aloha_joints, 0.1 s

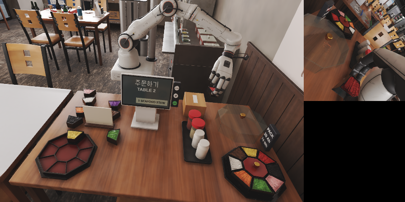R joints -76 42 74 -67 93 67, 341 576 143, -4 -23 -97, 99 -17 0, 51, tips 21 29 176, 34 101 178, 9 101 178, -15 60 80, -31 59 72. Torso joints 460. Base. Camera 1275 241 719, -80 -4 -60, -8 100 5
[-1.330, 0.733, 1.288, -1.165, 1.620, 1.173, 0.37, 0.021, 0.029, 0.176, 0.034, 0.101, 0.178, 0.009, 0.101, 0.178, -0.015, 0.060, 0.080, -0.031, 0.059, 0.072, 0.460, 0.000, 0.000, 0.000]

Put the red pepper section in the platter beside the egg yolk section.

[-1.292, 0.639, 1.333, -1.176, 1.667, 1.107, 0.27, 0.022, 0.048, 0.173, 0.033, 0.092, 0.177, 0.009, 0.093, 0.176, -0.015, 0.061, 0.079, -0.031, 0.059, 0.072, 0.460, 0.000, 0.000, 0.000]
